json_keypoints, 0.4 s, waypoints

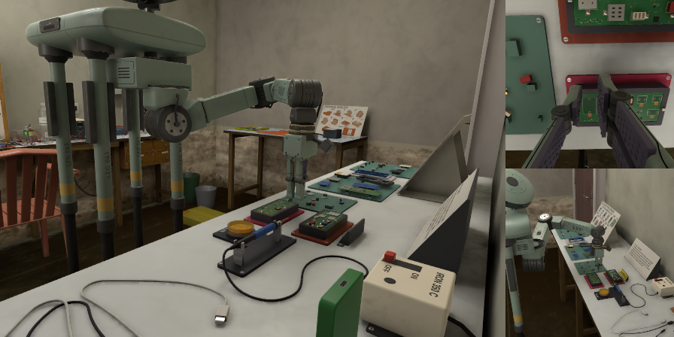R 624 88 62, 0 -1 -100, -3 -100 0, 18. Base. Camera 999 -647 289, -57 80 -21, 81 58 3
{"arm": {"points": [624.1, 88.2, 181.8, 624.9, 106.6, 61.7, 623.6, 68.7, 61.9]}, "base": [0.0, 0.0, 0.000]}

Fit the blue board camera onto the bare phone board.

{"arm": {"points": [687.1, 235.1, 171.1, 689.3, 253.7, 51.1, 686.4, 215.8, 51.2]}, "base": [0.0, 0.1, 0.000]}
